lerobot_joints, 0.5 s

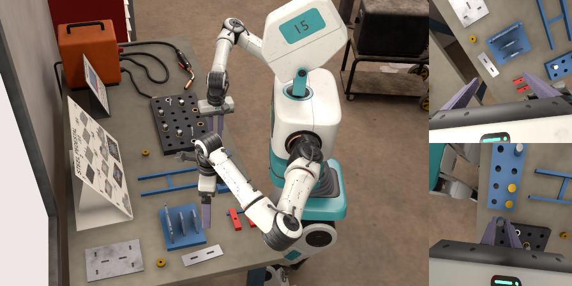R joints 109 31 -100 120 -75 82 -23, 349 -87 89, 0 1 -100, 94 33 0, 23. L joints 105 78 -78 120 107 -111 46, 337 355 178, 0 0 -100, 0 -100 0, 128. Torso joints 311. Base. Camera 258 1327 1308, 5 -75 -66, -100 -8 2
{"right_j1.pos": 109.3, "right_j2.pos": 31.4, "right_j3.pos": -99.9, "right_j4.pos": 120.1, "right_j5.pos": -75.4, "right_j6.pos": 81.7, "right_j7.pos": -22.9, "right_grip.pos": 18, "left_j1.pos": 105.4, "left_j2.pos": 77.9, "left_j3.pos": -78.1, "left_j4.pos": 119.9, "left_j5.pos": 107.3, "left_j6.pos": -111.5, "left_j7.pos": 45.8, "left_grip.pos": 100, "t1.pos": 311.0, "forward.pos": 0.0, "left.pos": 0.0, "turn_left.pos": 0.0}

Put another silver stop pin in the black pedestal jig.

{"right_j1.pos": 109.5, "right_j2.pos": 47.1, "right_j3.pos": -103.0, "right_j4.pos": 115.5, "right_j5.pos": -77.4, "right_j6.pos": 85.7, "right_j7.pos": -42.6, "right_grip.pos": 8, "left_j1.pos": 105.6, "left_j2.pos": 77.8, "left_j3.pos": -78.1, "left_j4.pos": 119.8, "left_j5.pos": 107.4, "left_j6.pos": -111.7, "left_j7.pos": 45.9, "left_grip.pos": 100, "t1.pos": 309.7, "forward.pos": 0.0, "left.pos": 0.0, "turn_left.pos": 0.0}
